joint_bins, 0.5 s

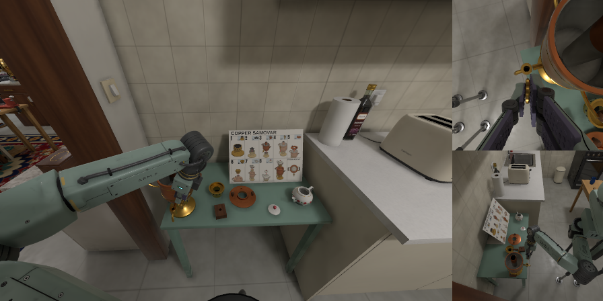R joints -89 110 79 129 -94 -98 56, 569 214 203, 4 37 -93, 99 -12 0, 6. Torso joints 601. Base. Camera 244 10 648, 82 9 -57, 11 -99 0

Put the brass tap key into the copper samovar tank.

129 132 139 104 123 122 104 1 127 128 128 128
